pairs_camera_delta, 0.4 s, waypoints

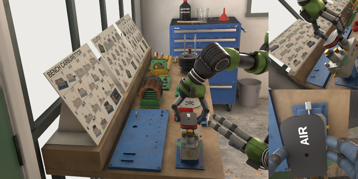R 203 103 1030, 5 93 37, 98 2 -18, 53, tips 0 -46 145, 12 25 147, -12 25 146. L 262 127 842, -57 -33 75, 55 53 64, 126, tips 0 75 145, 12 -74 147, -12 -74 147. Base. Camera 608, -6 -93 -37

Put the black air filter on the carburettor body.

R: position x=+4 y=+5 z=-3 rotation rx=-0.1 ry=+0.6 rz=-0.1 grip=-15 thumb thumb_x=+0 thumb_y=+8 thumb_z=+0 index index_x=+0 index_y=-8 index_z=-2 middle middle_x=+0 middle_y=-7 middle_z=-2 | L: position x=+0 y=+0 z=+0 rotation rx=+0.0 ry=+0.0 rz=-0.1 | base forward=+0 left=+0 turn_left=+0.0
